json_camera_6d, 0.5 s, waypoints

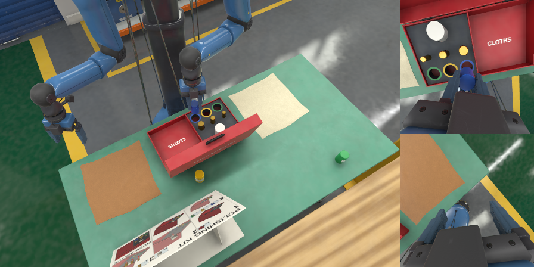R -494 21 1037, 2 65 76, -100 -3 6, 94. L -22 -115 1092, 5 63 78, -99 12 -3, 32. Base. Camera 1843, -4 -48 -88
{"right": {"position": [-0.494, 0.021, 1.037], "rotation": [-0.063, 0.762, -0.645, -0.998, -0.033, 0.059], "gripper": 0.094}, "left": {"position": [-0.022, -0.115, 1.092], "rotation": [0.113, 0.769, -0.630, -0.992, 0.121, -0.029], "gripper": 0.032}, "base": [0.000, 0.000, 0.000]}

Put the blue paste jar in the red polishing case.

{"right": {"position": [-0.495, 0.023, 1.037], "rotation": [-0.064, 0.765, -0.640, -0.998, -0.032, 0.061], "gripper": 0.094}, "left": {"position": [-0.024, -0.106, 1.101], "rotation": [0.127, 0.768, -0.628, -0.990, 0.136, -0.034], "gripper": 0.022}, "base": [0.000, 0.000, 0.000]}
